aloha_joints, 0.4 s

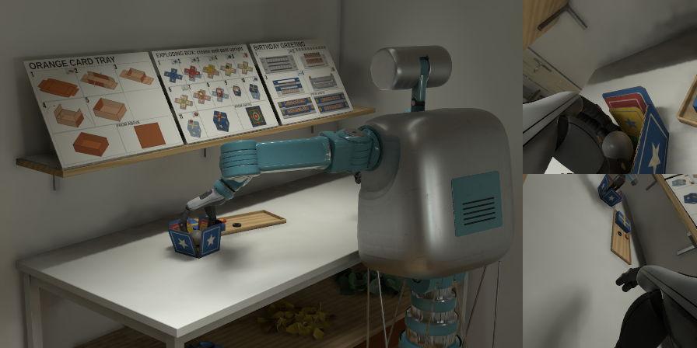R joints 44 37 -21 137 -117 100 172, 416 -165 124, 14 -12 -98, 43 90 -5, 96, tips 15 -27 114, 21 121 115, 4 121 115. L joints 113 83 -122 121 40 -88 115, 435 505 52, 4 10 -99, -36 -93 -11, 36, tips 14 -21 124, 21 -74 125, 4 -71 126. Torso joints 231. Base. Camera -1413 1514 740, 81 -54 -24, -55 -83 1
[1.975, 1.447, -2.129, 2.103, 0.699, -1.538, 2.000, 0.38, 0.014, -0.021, 0.124, 0.021, -0.074, 0.125, 0.004, -0.071, 0.126, 0.763, 0.645, -0.375, 2.385, -2.046, 1.752, 3.006, 1.00, 0.015, -0.027, 0.114, 0.021, 0.121, 0.115, 0.004, 0.121, 0.115, 0.231, 0.000, 0.000, 0.000]

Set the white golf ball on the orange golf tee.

[1.974, 1.457, -2.129, 2.099, 0.694, -1.529, 1.990, 0.22, 0.014, -0.030, 0.122, 0.021, -0.073, 0.125, 0.004, -0.063, 0.123, 0.764, 0.645, -0.376, 2.386, -2.047, 1.752, 3.007, 1.00, 0.014, -0.028, 0.114, 0.021, 0.121, 0.115, 0.004, 0.122, 0.116, 0.230, 0.000, 0.000, 0.000]
